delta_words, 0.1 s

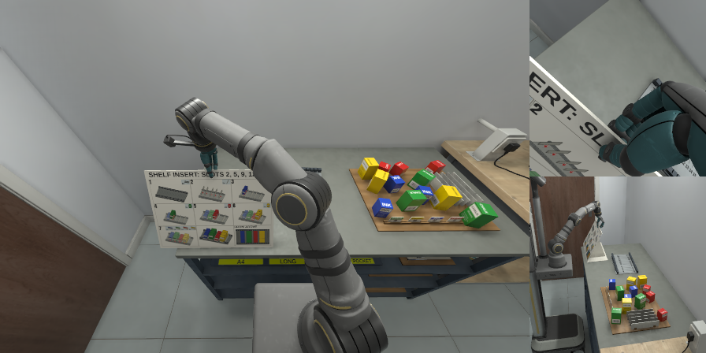R -173 425 423, 0 91 -41, 5 41 91, 0, tips 12 34 104, 18 43 105, 5 44 104. Base. Head 0 46. Camera 683, 0 72 70, 100 0 0

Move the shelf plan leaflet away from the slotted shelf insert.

R down 5 away 8 tipnear 2t505528484i497485493m499486491 B500500500
